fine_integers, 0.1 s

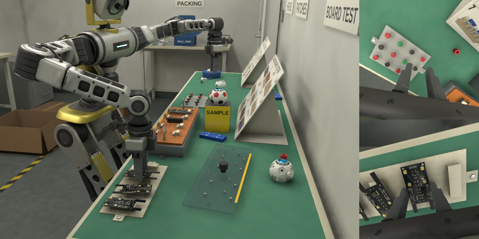R 408 -408 826, 0 0 -100, -20 98 0, 42. L 381 380 981, 0 0 -100, 56 -83 0, 28. Base. Camera 834 -1162 1291, -36 87 -33, 93 38 0
40800,-40801,82592,3185,-31217,65,4184,38053,37951,98118,30022,9205,-66,2789,0,0,0

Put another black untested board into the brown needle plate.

40727,-40395,83592,3179,-31230,69,3584,38052,37951,98118,30022,9205,-65,2789,7,-3,-4
